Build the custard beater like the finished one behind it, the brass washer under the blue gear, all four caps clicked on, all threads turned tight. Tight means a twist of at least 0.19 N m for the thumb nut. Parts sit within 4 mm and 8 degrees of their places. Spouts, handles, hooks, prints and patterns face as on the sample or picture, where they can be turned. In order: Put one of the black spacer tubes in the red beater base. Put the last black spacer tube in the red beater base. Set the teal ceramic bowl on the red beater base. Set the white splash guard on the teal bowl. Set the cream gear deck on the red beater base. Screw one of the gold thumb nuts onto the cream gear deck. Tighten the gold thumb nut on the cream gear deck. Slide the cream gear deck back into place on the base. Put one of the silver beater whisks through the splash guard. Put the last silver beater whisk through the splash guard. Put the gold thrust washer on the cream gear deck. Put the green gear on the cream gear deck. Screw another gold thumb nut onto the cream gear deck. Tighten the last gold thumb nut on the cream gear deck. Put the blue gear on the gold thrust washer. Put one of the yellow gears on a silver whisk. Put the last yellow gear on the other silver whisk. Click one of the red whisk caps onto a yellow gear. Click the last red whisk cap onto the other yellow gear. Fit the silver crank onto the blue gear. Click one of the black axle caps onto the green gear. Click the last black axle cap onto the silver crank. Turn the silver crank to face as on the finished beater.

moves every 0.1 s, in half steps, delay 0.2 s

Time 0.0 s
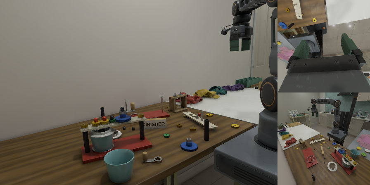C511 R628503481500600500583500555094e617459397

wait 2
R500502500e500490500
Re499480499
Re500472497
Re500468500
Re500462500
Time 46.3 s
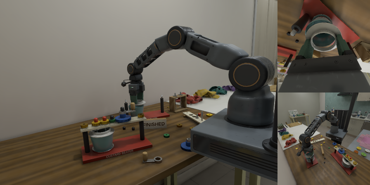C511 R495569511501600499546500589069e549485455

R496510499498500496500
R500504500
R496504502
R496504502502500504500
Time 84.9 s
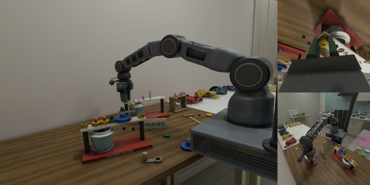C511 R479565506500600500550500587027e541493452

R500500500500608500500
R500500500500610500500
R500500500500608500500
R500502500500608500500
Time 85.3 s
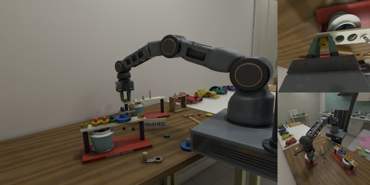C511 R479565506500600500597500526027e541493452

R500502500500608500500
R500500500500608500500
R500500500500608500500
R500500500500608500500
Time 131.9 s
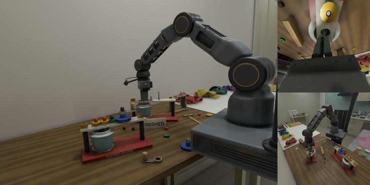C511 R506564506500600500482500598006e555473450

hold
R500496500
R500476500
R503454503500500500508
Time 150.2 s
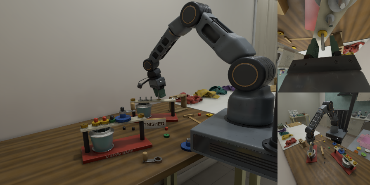C511 R530559506524596511457500590035e563464446

R497474435498508509500
R494506411498512511500
R494524400498514511500
R494536400496514513500
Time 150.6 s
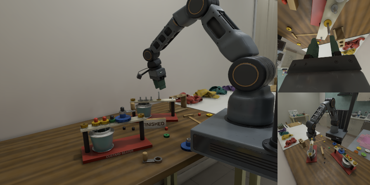C511 R530548499522597510460499592035e567457438

R494544400496514513500
R494550403496514513500
R492554404495514512500
R493556410495514512500
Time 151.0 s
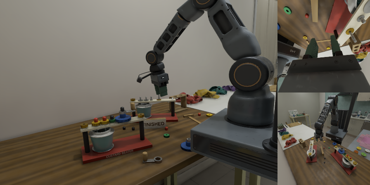C511 R529554478514599507470498595039e570452429

R494562411495514512500
R496568418496512510500
R495574425495512509500
R496578439496512507500
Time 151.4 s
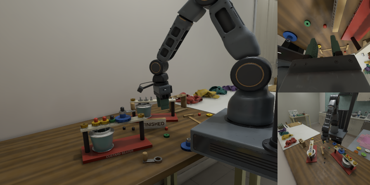C511 R528566458506600503480498598039e568451425

R498576455497512506500
R499562475497508503500
R500546492499504501500
R499524499499502501500
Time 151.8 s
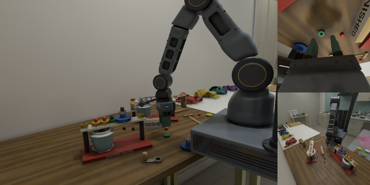C511 R527582445501600501489499599039e559456426

R500508500
hold
hold
R500512500
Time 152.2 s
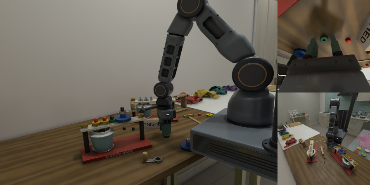C511 R527589444500600500491500600039e554460428

R500524500
R500528500
R500522500
R500512500
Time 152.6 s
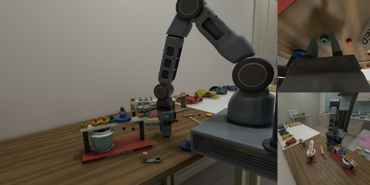C511 R527591444500600500491500600039e553461429

R500506500
hold
R501500501500500500477
hold
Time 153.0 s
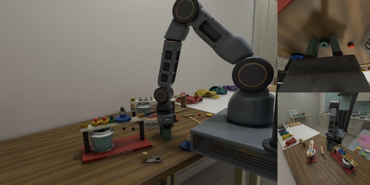C511 R527594444500600500491500600039e550464431

R500498500
hold
hold
hold
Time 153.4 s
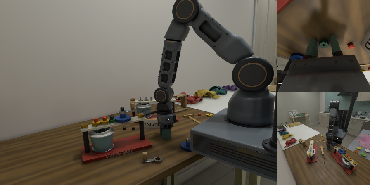C511 R527594444500600500491500600036e550464431

hold
hold
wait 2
R500476506
R497450516500502500500
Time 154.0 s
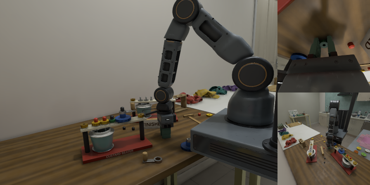C511 R527594444500600500491500600022e550463431

R494430540500506500500
R489422563500506500500
R484422580500506500500
R483426587500508500500
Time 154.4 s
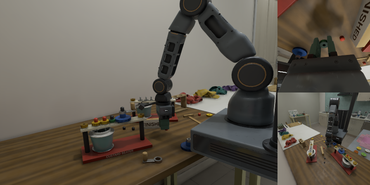C511 R526583449500600500494500600022e557458429

R483432593501508499500
R482436597501506499500
R481440599500506500500
R481446599500508500500
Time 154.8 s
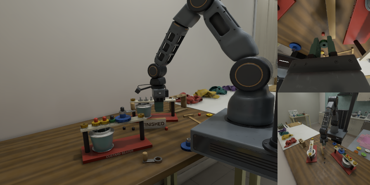C511 R522568468500600500498500600022e565455431

R481450601501508501500
R481456604503508500500
R482472600501506499500
R482488592500506500500
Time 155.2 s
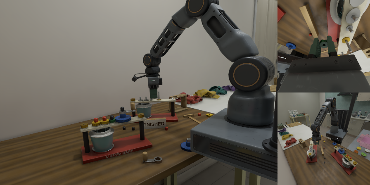C511 R518556489500600500504500600022e565457437

R488510562
R494526530501502501500
R499522507
R499508501
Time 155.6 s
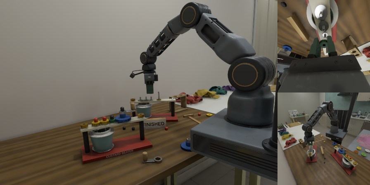C511 R515556505500600499507501600022e562465447

hold
hold
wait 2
R500506500
R500510500
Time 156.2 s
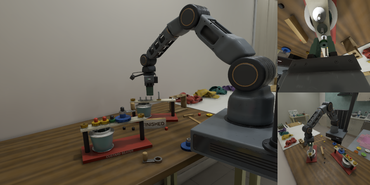C511 R514558506500600500507500600022e561466448

R500512500
R500512500
R500512500
R500512500
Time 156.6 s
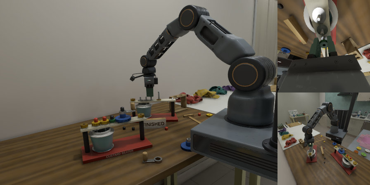C511 R514560506500600500507500600022e561467448

R500510500
R500512500
R500512500
R500512500
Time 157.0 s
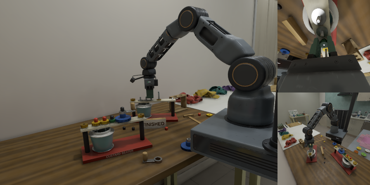C511 R514562506500600500507500600022e560468449

R500508500
hold
hold
hold
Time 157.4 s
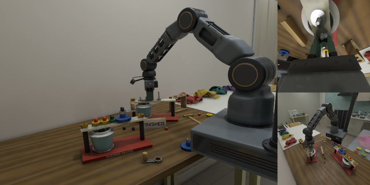C511 R514564506500600500507500600022e560469450

R500500500500500500510
R500500500500500500509
hold
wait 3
R500488500
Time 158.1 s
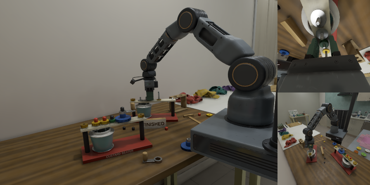C511 R514564506500600500507500600032e560469450

R500466500
R505440494500496500512
R518424484500490500500
R535430467500486500500
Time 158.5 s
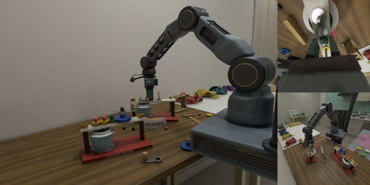C511 R514560506500600500507500600031e560468449

R554458446500484500500
R565490434500484500500
R567514431499484499500
R559524440499484499500
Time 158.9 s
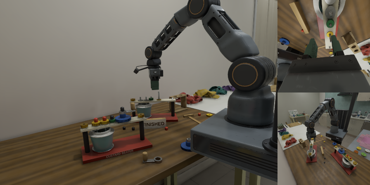C511 R523548497500600500497500600043e568458440

R547526454499488499500
R530520470500492500500
R514510488
hold
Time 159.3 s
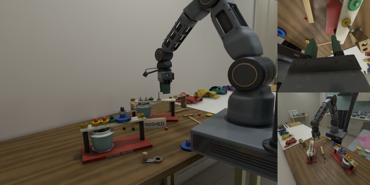C511 R535552486500600500487500599043e575451432

hold
hold
B496500500
B484500500
B470500500
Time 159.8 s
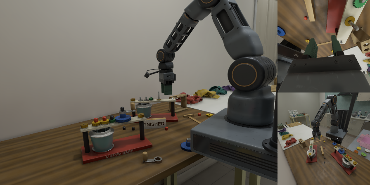C511 R536553485500600500486500599043e576451431

B464500500
B472500500
B487500500
hold
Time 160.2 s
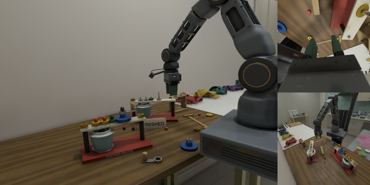C511 R543553478500600500486500599043e583451424

hold
hold
hold
hold
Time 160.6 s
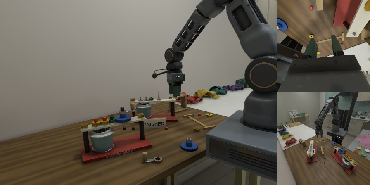C511 R545553476500600500486500599043e585451422

hold
hold
R512510487500496500500
R527524473500492500500
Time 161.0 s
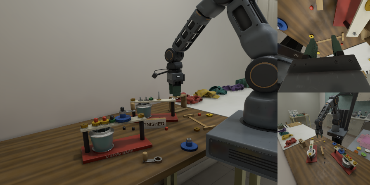C511 R545553476500600500486500599043e585451422

R543538458500488500500
R550548451500486500500
R553558448500486500500
R551564449500484500500
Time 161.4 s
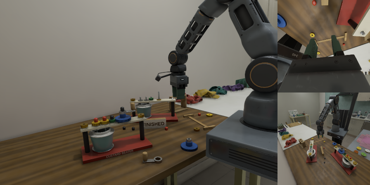C511 R550558471500600500481500598043e587450420

R547568451499484499500
R542572457499484499500
R534572466500486500500
R524568476500488500500
